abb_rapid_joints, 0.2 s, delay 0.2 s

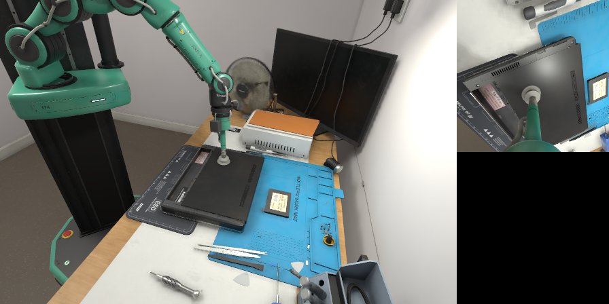R joints -64 48 21 72 -22 37 142, 343 442 30, 23 -5 -97, 85 50 18, 40. Torso joints 700. Camera 932 135 548, -72 39 -57, 46 89 3
MoveAbsJ [-64.1,48.3,20.9,71.8,-22.0,37.5,141.6], vmax, fine, tool0;
g_MoveTo 40.0;
Set_torso [700.3];

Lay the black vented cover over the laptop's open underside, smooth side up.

MoveAbsJ [-60.0,47.4,19.0,71.7,-15.6,39.6,131.9], vmax, fine, tool0;
